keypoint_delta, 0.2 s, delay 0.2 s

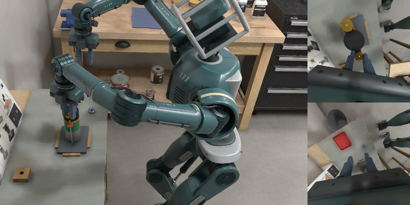R -230 742 1204, 1 100 0, 99 -1 -16, 36. L -248 803 932, 0 100 0, 90 0 -44, 25. Base. Camera 988, 4 61 79, 100 -7 0

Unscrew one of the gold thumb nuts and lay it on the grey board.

R500500500500500501500500501 L501500499488500539508500465 B500500500
